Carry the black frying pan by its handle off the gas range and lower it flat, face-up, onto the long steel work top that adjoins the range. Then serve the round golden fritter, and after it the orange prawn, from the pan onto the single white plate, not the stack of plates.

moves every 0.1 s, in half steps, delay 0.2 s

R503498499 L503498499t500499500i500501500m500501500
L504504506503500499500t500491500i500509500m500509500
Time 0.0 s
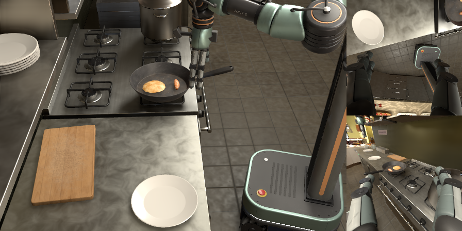C539 R546672699432513428427490567126t500425646i512574647m488574647e644633697 L514659502500600500527500596126t500575645i512426647m488426647e582604460

L504512518508500501500t500488500i500512500m500512500
R502498501 L504524537515500499500t500489500i500511500m500511500
L507536555522498497500t500492500i500511500m500511500
L510548571528498497500t500494500i500511500m500511500
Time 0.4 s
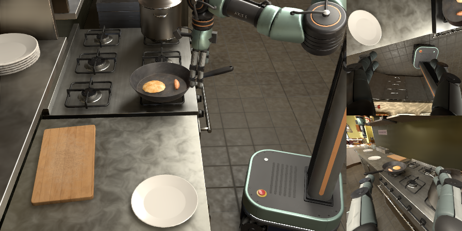C539 R546672699432513428427490567126t500425646i512574647m488574647e644633697 L515663508501600507527493596106t500562646i512439647m488439647e582608462

L511556584533498496500t500494500i500511500m500511500
L513556587531498496500t500494500i500511500m500511500
L511556591530496498500t500493500i500511500m500511500
L511556591526496498500t500492500i500511500m500511500
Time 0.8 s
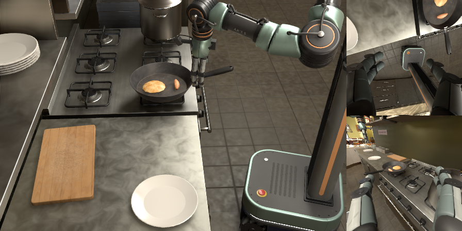C539 R546672699432513428427490567126t500425646i512574647m488574647e644633697 L517674526504596529525471592085t500555646i512453647m488453647e585625472

L512556589524496498500t500492500i500511500m500511500
L513556593522494497500t500491500i500505500m500505500
L511552591520494498500t500491500i500505500m500505500
L513552591517494499500t500491500i500504500m500504500
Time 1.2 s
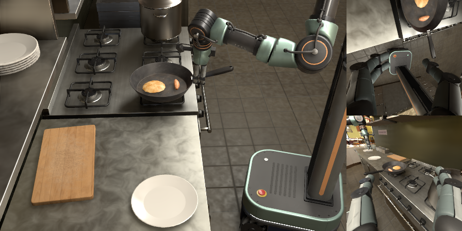C539 R546672699432513428427490567126t500425646i512574647m488574647e644633697 L519686545504589545521455587064t500544646i512463647m488463647e590640489

L513552591515494499500t500499500i500501500m500501500
L514554594513494500500t500493499i500508499m500508499
L515550592508494501500t500495500i500502500m500502500
L517550592506494502500t500495500
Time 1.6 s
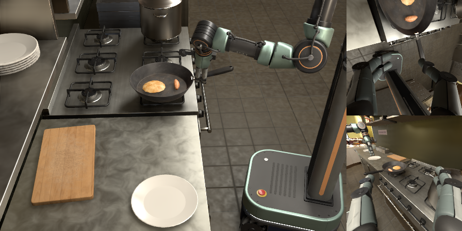C539 R546672699432513428427490567126t500425646i512574647m488574647e644633697 L521697565503584554517447583051t500537646i512468647m488468647e595649508

L518550595i500498500m500498500
L518546591499496504500
L518540584496496505500
L515532567
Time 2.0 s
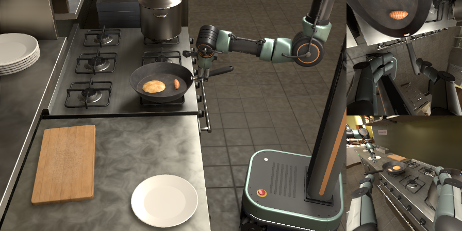C539 R546672700432513428427490567126t500425646i512574647m488574647e644633697 L524706582500584555515446582049t500534646i512467647m488467647e600653528

L512520544497500503500
L507510523
hold
L501500498
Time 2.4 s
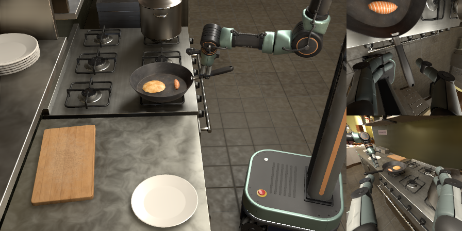C539 R546672700432513428427490567126t500425646i512574647m488574647e644633697 L526711593498585553516448584050t500534646i512467647m488467647e603652539

hold
hold
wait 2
L501498496
hold
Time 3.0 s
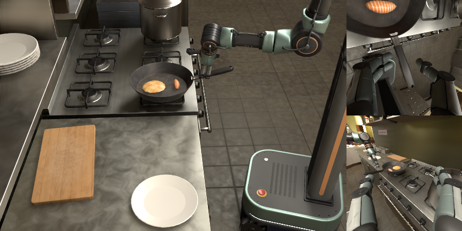C539 R546672700432513428427490567126t500425646i512574647m488574647e644633697 L526711593498585553516448584050t500534646i512467647m488467647e603652539

hold
L503500497
L502512501
L501526504
L499542510
L498552512
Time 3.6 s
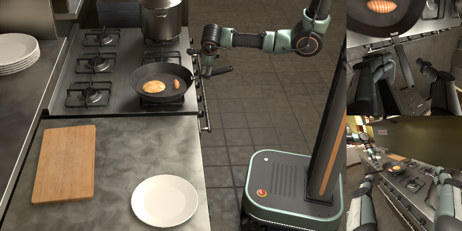C539 R546672700432513428427490567126t500425646i512574647m488574647e644633697 L526713593498585553516448584050t500534646i512467647m488467647e602652540

L499550508
L499544502499500502500
L500524481499500510500
L501508460497500516500
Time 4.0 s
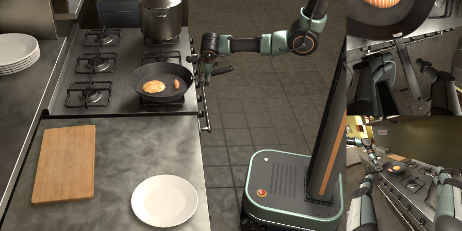C539 R546672700432513428427490567126t500425646i512574647m488574647e644633697 L525724595498585553516448584050t500534646i512467647m488467647e599652541

L504500446495500520500
L502498446494500523500
L497498446492500529500t500499499
L492496449490502535500
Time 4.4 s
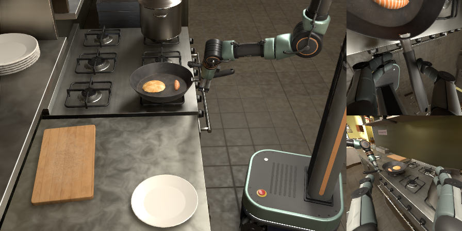C539 R546672700432513428427490567126t500425646i512574647m488574647e644633697 L525726588489585551522452585050t500535646i512467647m488467647e606653535

L492494451490502537500
L490494454490502537500
L490496456491500539500
L490496461491500539500
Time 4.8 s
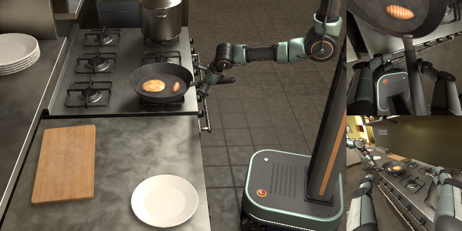C539 R546672700432513428427490567126t500425646i512574647m488574647e644633697 L523725576466583544534467588050t500534645i512467647m488467647e616652529

L490496463491502539500
L489494469490502537500t500499500
L491496471490500535500
L491496476492500531500
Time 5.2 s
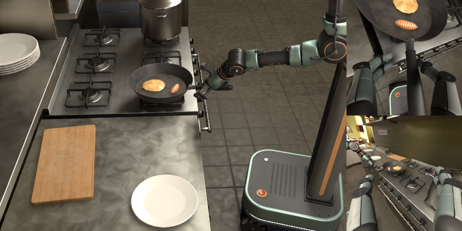C539 R546672700432513428427490567126t500425646i512574647m488574647e644633697 L520724569445574539542484589050t500534645i512467647m488467647e623651526

L493498478494500523500
L496498486497500516500
L499498491
hold
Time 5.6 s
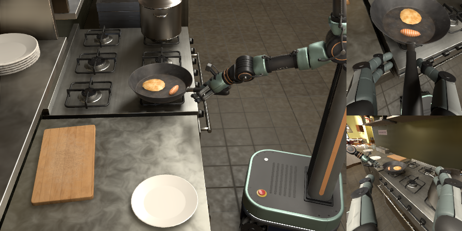C539 R546672700432513428427490567126t500425646i512574647m488574647e644633697 L518723565433565536544495590050t500534645i512467647m488467647e626650524

hold
Lt500499501
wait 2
Lt500500499
L502500501
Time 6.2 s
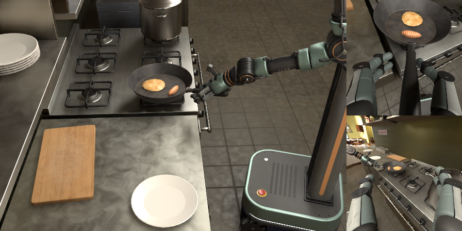C539 R546672700432513428427490567126t500425646i512574647m488574647e644633697 L518723565433565536544496590049t500534646i512467647m488467647e626650524

Lt500501500
hold
L501498498
hold
L500498500501502503500t500495500i500505500m500505500
L499502504504502506500
L499504510508502509500t500499500i500501500m500501500
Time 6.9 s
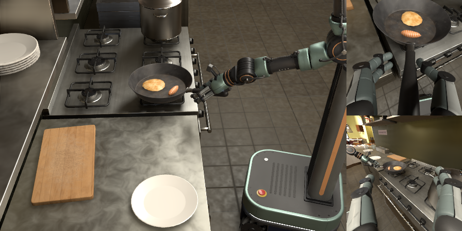C539 R546672700432513428427490567126t500425646i512574647m488574647e644633697 L518723565433564536544496590050t500534646i512467647m488467647e626650525

L497506514511502512500t500493498i500505499m500505499
L497508514512502515500t500497500i500501500m500501500
L499506510509500511500t500493498i500505499m500505499
L500504506506500508500t500501500i500500501m500500501
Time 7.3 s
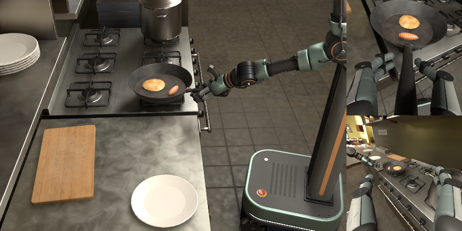C539 R546672700432513428427490567126t500425646i512574647m488574647e644633697 L517724568428556541546493589038t500527645i512473646m488473646e625651525

L499502504
Lt500503501i500499500m500499500
L500498500502500501500
Lt500496501i500506500m500506500
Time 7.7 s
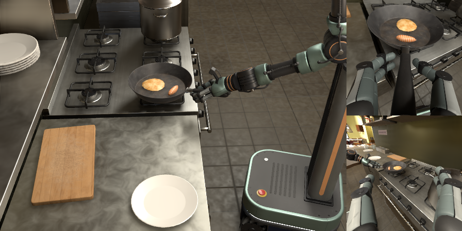C539 R546672700432513428427490567126t500425646i512574647m488574647e644633697 L517725569426553543546493588037t500527645i512473647m488473647e624651526

Li500505500m500505500
Lt500495500i500505500m500505500
Lt500494500i500505500m500505500
Lt500494500i500505500m500505500
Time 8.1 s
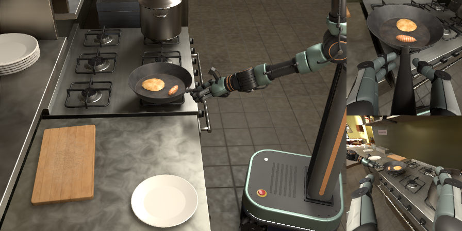C539 R546672700432513428427490567126t500425646i512574647m488574647e644633697 L517725570427553543546493588029t500524646i512478647m488478647e624651526

Lt500494500i500505500m500505500
Lt500499500i500505500m500505500
L499496497i500505500m500505500
Li500501500m500505500
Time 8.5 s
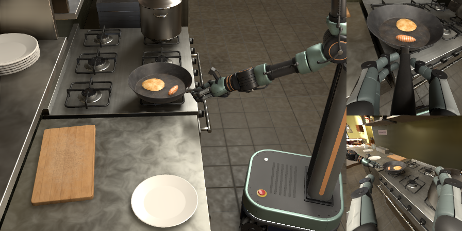C539 R546672700432513428427490567126t500425646i512574647m488574647e644633697 L517725570427553543546492588019t500520646i512483647m488483647e624651526

Lm500505500
Li500499499m500505500
Lm500505500
Lm500505500
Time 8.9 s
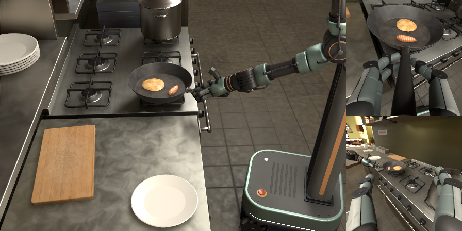C539 R546672700432513428427490567126t500425646i512574647m488574647e644633697 L517725569427553543546493588018t500521646i512484647m488488647e624651526

Lm500505500
Lt500490497i500505499m500505498
Lt500481492i500513496m500510494
Lt500473486i500519492m500516490
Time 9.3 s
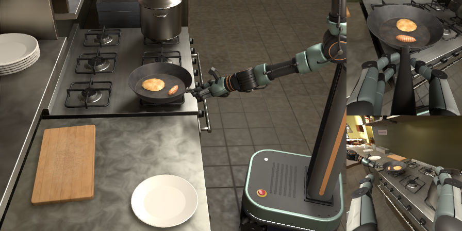C539 R546672700432513428427490567126t500425646i512574647m488574647e644633697 L517725570427553543546492588013t500520646i512484646m488495646e624651526

Li500519491m500513492
Lt500474487i500520491m500511494
Lm500510495
hold
hold
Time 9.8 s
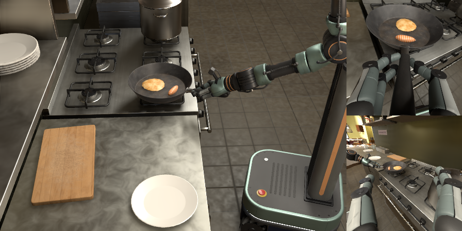C539 R546672700432513428427490567126t500425646i512574647m488574647e644633697 L517725570427553543547492588008t500517645i512484646m488499643e623651526

L501486498
L501476498501498504500
L501464498502498505500
L498452499504500508500
L497442501505500510500
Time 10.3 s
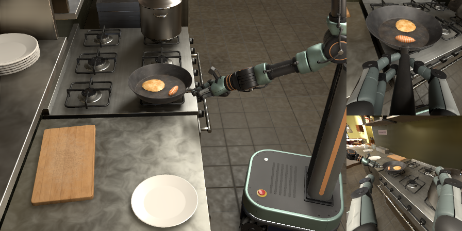C539 R546672700432513428427490567126t500425646i512574647m488574647e644633697 L517724569427554543546493588008t500517645i512484646m488499644e625651525

L499436502i500522491m500510495
L501442503507500511500
L499452502
L499468502507500511500
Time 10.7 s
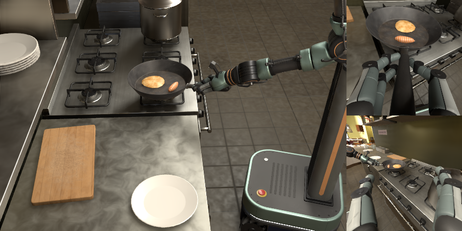C539 R546672700432513428427490567126t500425646i512574647m488574647e644633697 L517715569427553542546493588008t500516645i512484646m488498644e629650524

L497476501
hold
hold
hold
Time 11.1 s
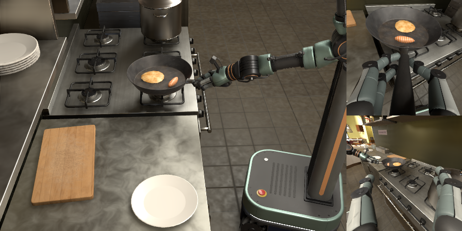C539 R546672700432513428427490567126t500425646i512574647m488574647e644633697 L517713569426553543546492589008t500516645i512484646m488498644e630649524

hold
L499484491503506510500t500476488i500523490
L498486476501510509500
L495486452501516509500
L493486428501520509500
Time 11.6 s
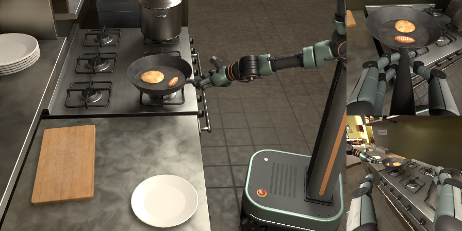C539 R546672700432513428427490567126t500425646i512574647m488574647e644633697 L517713567428553544549494587008t500516645i512484646m488498644e629649521

L490484406503520510500m500509496
L490482399506518508500
L491480397506514508500
L493478398508510509500
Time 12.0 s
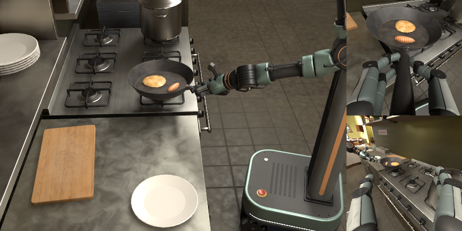C539 R546672699432513428427490567126t500425646i512574647m488574647e644633697 L515713552433554551559496581008t500516645i512484646m488498644e622646500

L494478399508506509500
L494478401
L494478399
L494478401
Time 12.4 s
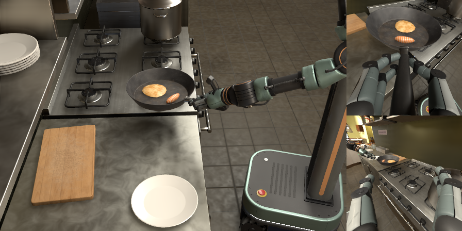C539 R546672699432513428427490567126t500425646i512574647m488574647e644633697 L513711527437554556564496576008t500516645i512484646m488498644e616636482

L494478399508496509500
L498480402508492507500
L497478410508490507500
L498480419508490507500i500524489
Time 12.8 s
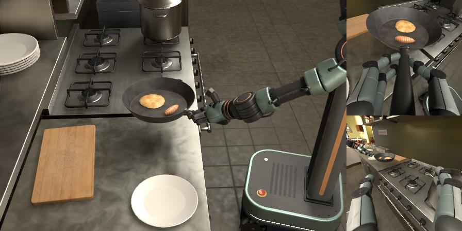C539 R546672699432513428427490567126t500425646i512574647m488574647e644633697 L512708505436554554563496578008t500516645i512484646m488498644e612627470

L499484441508492509500
L503488461508494509500
L502490482
hold
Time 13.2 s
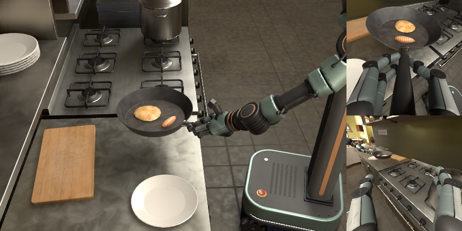C539 R546672699432513428427490567126t500425646i512574647m488574647e644633697 L511706492433554551558496581008t500516645i512484646m488498644e610621465

hold
L502492505
R504500501 L502494505508500509500
R504508501e498510499 L503502503509500511500i500524488m500508496e502518507
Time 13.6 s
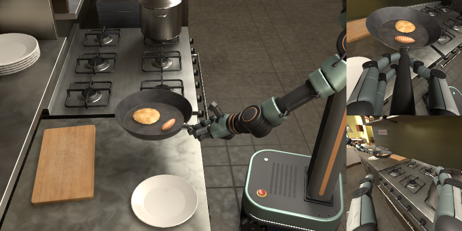C539 R546672699432513428427490567126t500425646i512574647m488574647e644633697 L511706490432553551558496582008t500516645i512484646m488498644e610621465

R504522501e498524499 L503518503e502532507
R504538501e498540499 L504534501e500546506
R504550501e494548498 L501546503e499556510
R504558501e491552495 L501554503508500509500e499566515
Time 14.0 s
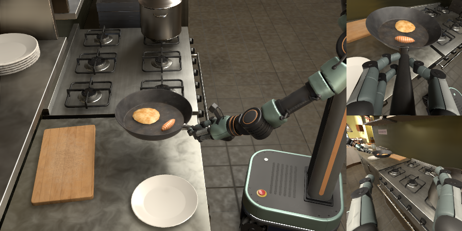C539 R546676699432513428427490567126t500425646i512574647m488574647e644638697 L511710490432552551558495582008t500516645i512484646m488498644e610626466

R502554501e493550496 L501550503e498562512
R502548501e498548499 L503544503507500511500e500554506
R504542499e500546500 L503538503e500548500
R506534500e507542504 L503530503e500540494
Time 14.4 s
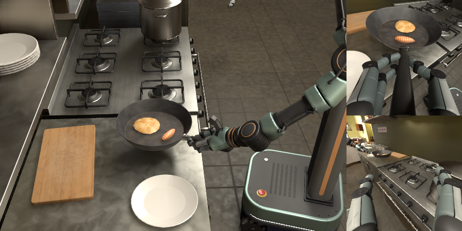C539 R546687699432513428427490567126t500425646i512574647m488574647e643648696 L511721490431551551557495582008t500516645i512484646m488498644e610638467

R504520501e505528504 L504516501e499528496
Re501512503
R504498501 L501494503508500509500
hold
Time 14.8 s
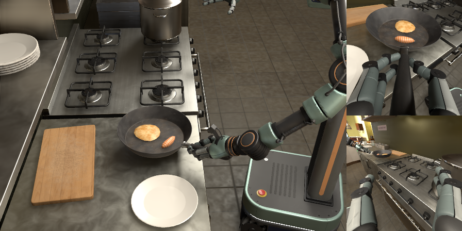C539 R546693699432513428427490567126t500425646i512574647m488574647e644655697 L511727490431551551558496582008t500516645i512484646m488498644e610643466

L503494503508500509500m500507497
hold
L502500501
L502510501506502506500
